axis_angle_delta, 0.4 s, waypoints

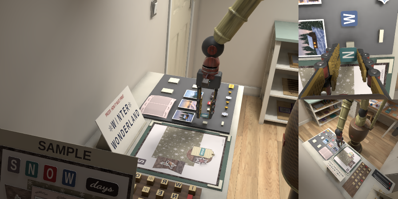R 524 36 67, -1 0 -100, -100 1 1, 33. Base. Camera 415 1258 729, 24 -86 -45, -96 -29 4

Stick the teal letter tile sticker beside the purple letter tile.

position: 8.2 13.0 0.5; gripper: 2.9
base: 0.0 0.0 0.0
